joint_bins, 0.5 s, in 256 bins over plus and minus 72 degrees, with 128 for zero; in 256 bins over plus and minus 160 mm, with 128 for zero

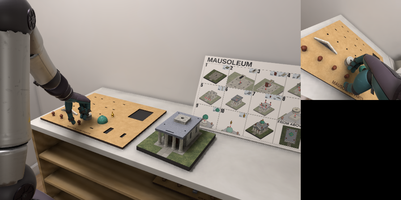R joints -6 14 33 115 -56 34 78, 464 217 40, 0 0 -100, 100 0 0, 36, tips 15 21 124, 24 73 126, 6 71 126, -10 41 66, -21 39 59. Torso joints 520. Base. Camera -121 -458 486, 79 46 -40, 50 -86 0

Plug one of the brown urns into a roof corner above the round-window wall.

127 129 127 128 126 128 130 49 128 132 128 128 124 127 128 125 127 128 128 128 128 128 128 128 128 128 128
